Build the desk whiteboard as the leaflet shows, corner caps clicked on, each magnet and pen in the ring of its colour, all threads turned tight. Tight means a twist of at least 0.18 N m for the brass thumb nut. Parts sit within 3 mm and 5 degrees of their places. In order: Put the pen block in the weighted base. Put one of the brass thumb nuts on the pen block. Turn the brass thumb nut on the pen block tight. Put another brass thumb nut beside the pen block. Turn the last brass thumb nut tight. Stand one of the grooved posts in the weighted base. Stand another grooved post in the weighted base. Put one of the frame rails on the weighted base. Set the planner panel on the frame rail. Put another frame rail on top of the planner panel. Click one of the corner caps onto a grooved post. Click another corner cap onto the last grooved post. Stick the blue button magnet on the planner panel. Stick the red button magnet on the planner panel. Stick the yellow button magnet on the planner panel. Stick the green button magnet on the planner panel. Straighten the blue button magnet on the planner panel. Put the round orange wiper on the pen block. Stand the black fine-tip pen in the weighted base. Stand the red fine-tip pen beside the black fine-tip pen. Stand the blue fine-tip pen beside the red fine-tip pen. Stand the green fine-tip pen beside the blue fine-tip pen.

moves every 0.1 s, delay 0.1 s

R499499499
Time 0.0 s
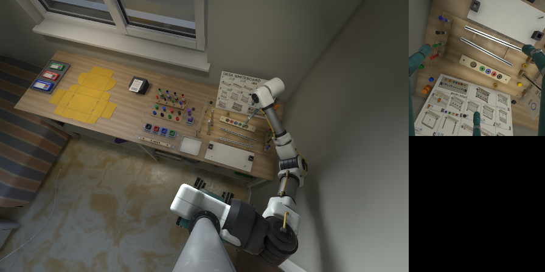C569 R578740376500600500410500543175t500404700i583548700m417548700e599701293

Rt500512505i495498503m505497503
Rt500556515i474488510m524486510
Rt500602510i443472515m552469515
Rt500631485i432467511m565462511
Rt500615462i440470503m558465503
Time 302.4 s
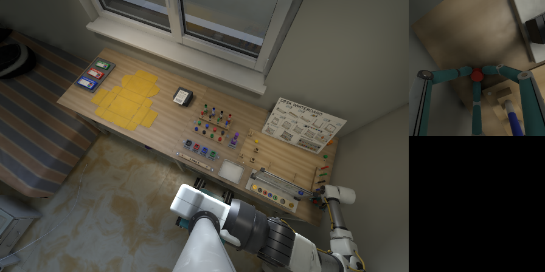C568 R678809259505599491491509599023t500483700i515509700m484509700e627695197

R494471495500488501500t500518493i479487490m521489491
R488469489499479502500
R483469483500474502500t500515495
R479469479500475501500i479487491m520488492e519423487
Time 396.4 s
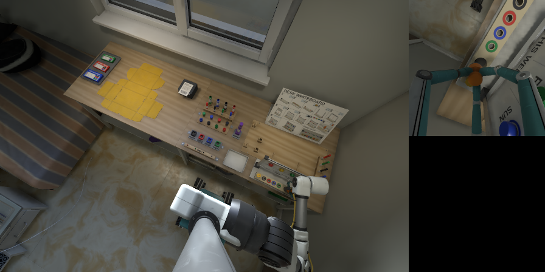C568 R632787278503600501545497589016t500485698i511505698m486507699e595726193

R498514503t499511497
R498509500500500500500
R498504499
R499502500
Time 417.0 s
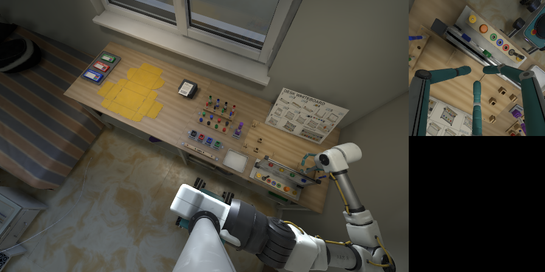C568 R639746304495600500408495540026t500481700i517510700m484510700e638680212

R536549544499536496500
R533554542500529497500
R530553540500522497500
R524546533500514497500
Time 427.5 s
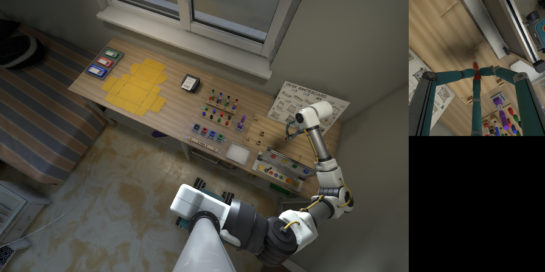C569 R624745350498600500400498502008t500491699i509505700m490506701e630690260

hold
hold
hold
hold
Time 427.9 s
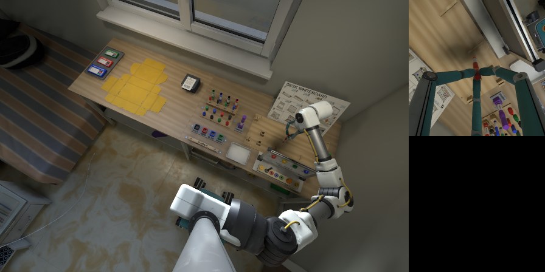C569 R625745350498600500400498502008t500491699i509505700m490506701e631690260

R498490492e507491493
R497480483e515480484
R496465470e523466472
R496456458500499500500e525462463
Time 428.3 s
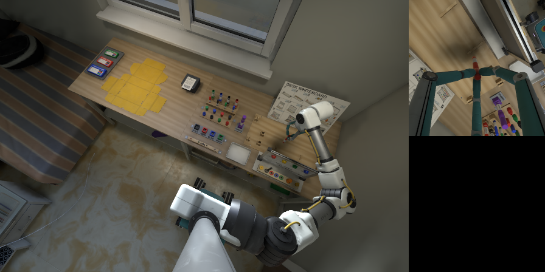C569 R625741346499600500400499502008t500491699i509505700m490506701e635685255

R496450448e526454454
R496451441
R498460437499499501500
R500474436499498501500
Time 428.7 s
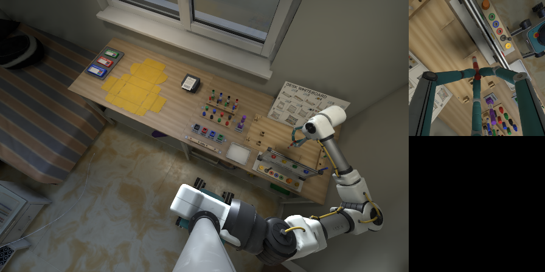C569 R624726329499600501400499501008t500491699i509505700m490506701e642671238

R503494437
R504513440499498500500
R502532447499498500500
R498546457
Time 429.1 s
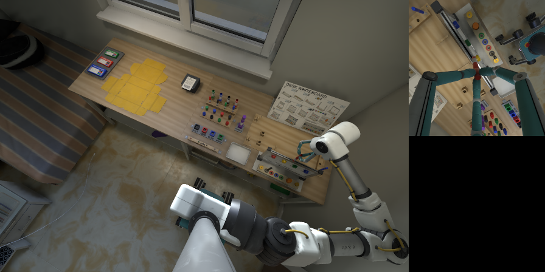C568 R625723311499600500400499499008t500491699i509505700m490506701e643666222

R490557473499498500500
R482564487500498500500
R474568502
R470568510500499500500
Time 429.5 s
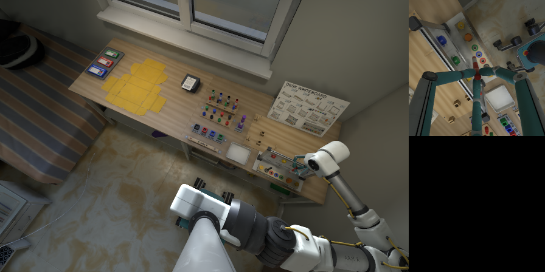C568 R623741300499600499400499497008t500491699i509505700m490506701e642665211

R471561514500499500500
R476551514
R484538509
R492528505501499500500
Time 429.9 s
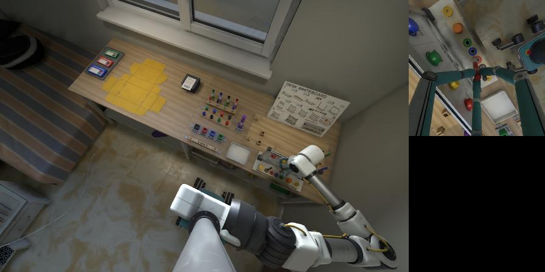C568 R613765304498600499400498495008t500491699i509505700m490506701e639680219

R497518501
R499510500
R499505499
R498503499
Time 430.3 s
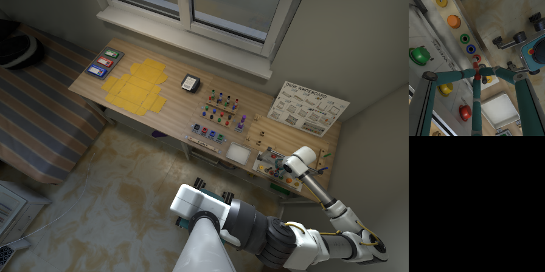C568 R612771305498600500400498495008t500491699i509505700m490506701e639682219

hold
hold
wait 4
R499499500
hold
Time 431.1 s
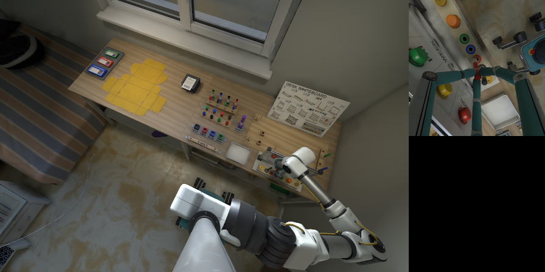C568 R612773305498600500400498495008t500491699i509505700m490506701e639682219

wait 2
R500499499500500502500
R501498499500500505500
R502498499501500507500
R502498499501500508500
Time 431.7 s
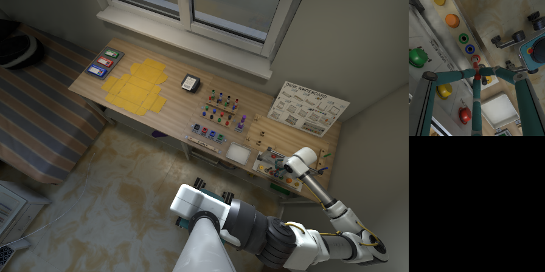C568 R612773305495600500400495495008t500491699i509505700m490506701e639682219

hold
hold
hold
hold
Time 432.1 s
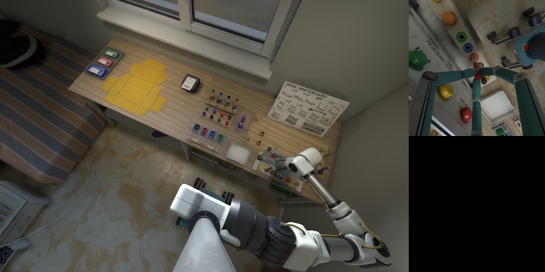C568 R612772305489599501401489494008t500491699i509505700m490506701e639680217

R498500500
R497502500
R497503501
R498503500
R499505500
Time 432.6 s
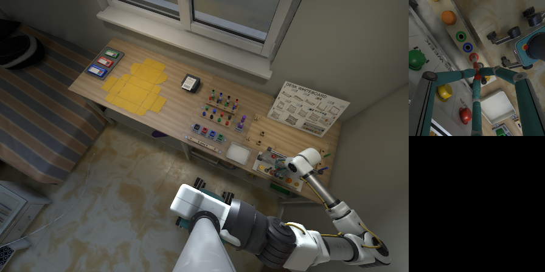C568 R612773305489599501401489494008t500491699i509505700m490506701e639680217

R498506499
R498505499
hold
R499500500
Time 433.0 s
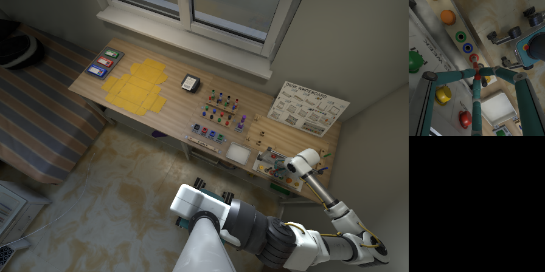C568 R612775305489599501401489494008t500491699i509505700m490506701e639681218

hold
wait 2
R498501499
R498504499
R498508499
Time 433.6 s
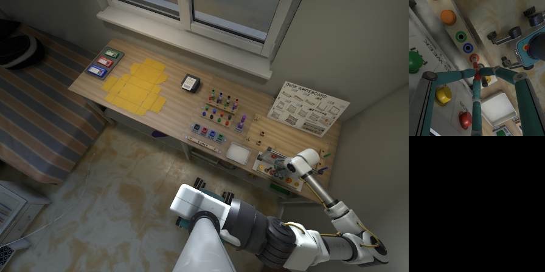C568 R612776305489599501401489494008t500491699i509505700m490506701e639682218

R499509500
R499508500
R499505500
hold
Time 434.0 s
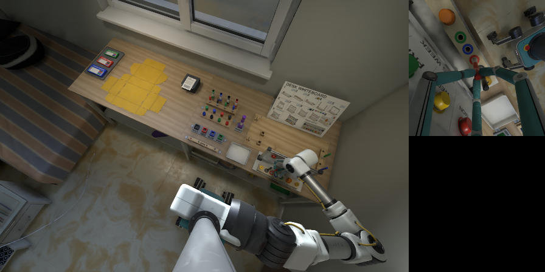C568 R612779305489599501401489494008t500491699i509505700m490506701e638683218

hold
hold
Rt500500501i498499499m502499499
Rt500500501i499500500m501500500
Rt500500499i501500500m499500500
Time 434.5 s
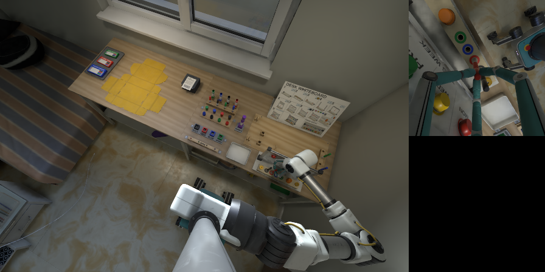C568 R612780305489599501401489494010t500490700i510506701m489506701e638683218

R499497500t500500499i501500500m499500500
R499489500t500499499i502501500m498501500
R498480499t500498500m498501500
R498474496500502500500t500494500i505503499m495503499
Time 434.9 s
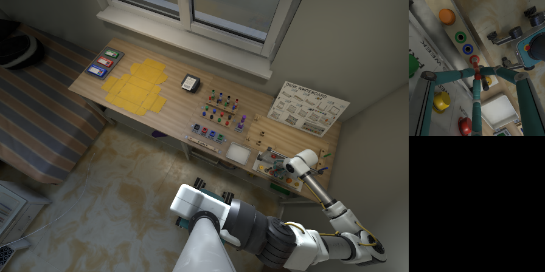C568 R612778305489599500401489494013t500489699i512507701m488507701e638683218

R497471490500504500500t500493500i506503499m495503499
R499464481499509499500t500494500i504502499
R502456474498513499500m499501499
R510452475498515499500
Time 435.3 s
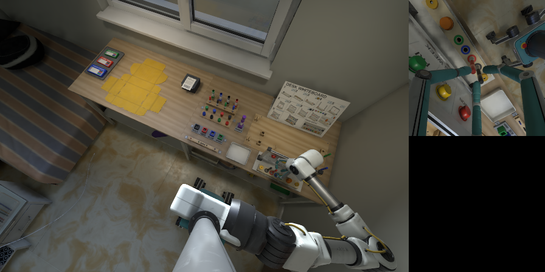C568 R612768301490599501401490501026t500482699i517509700m483510700e639677214

R518453482498515499500
R532459497498513499500
R543464511498512499500
R555472524499511500500
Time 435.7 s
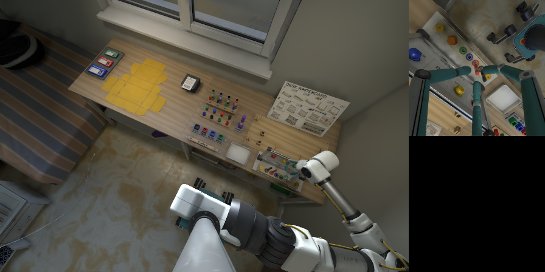C568 R620753297491600501402491518026t500481699i517509700m483510699e641666207

R561479531499511500500
R565488533499512499500
R567495532498515498500
R569504528498521498500
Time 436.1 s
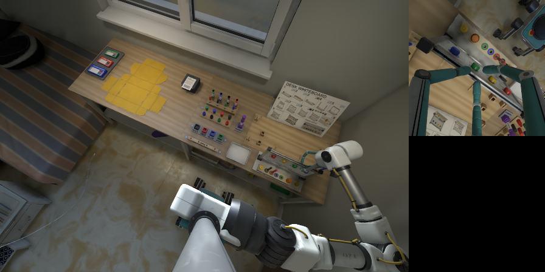C568 R641746307491600501406491532026t500481699i517509700m483510699e642668213

R569512522498526497500e500514532
R568522513498533496500
R567529506498538496500
R564536498498543495500
